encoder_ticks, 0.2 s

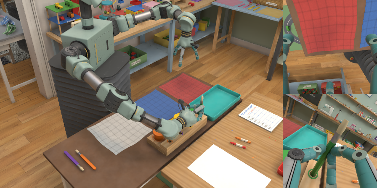R joints 79 27 -114 42 -128 -67 -12, 711 -115 134, 39 92 -1, 92 -39 -2, 7, tips 0 -17 146, 8 6 143, -3 6 144. L joints 105 42 -95 93 -117 116 -77, 518 231 204, 0 0 -100, 0 -100 0, 142, tips 0 82 147, 71 -41 147, -71 -41 147. Torso joints 260. Base. Camera 869 -1228 1009, -32 74 -59, 92 39 -1
2945,2356,746,2531,591,1281,1906,7,0,-17,146,8,6,143,-3,6,144,3245,2521,969,3107,719,3367,1172,142,0,82,147,71,-41,147,-71,-41,147,260,0,0,2048

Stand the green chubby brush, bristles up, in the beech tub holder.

2935,2350,749,2518,593,1273,1906,0,0,1,137,-6,-3,133,12,-7,132,3245,2521,969,3107,719,3367,1172,142,0,82,147,71,-41,147,-71,-41,147,260,0,0,2048
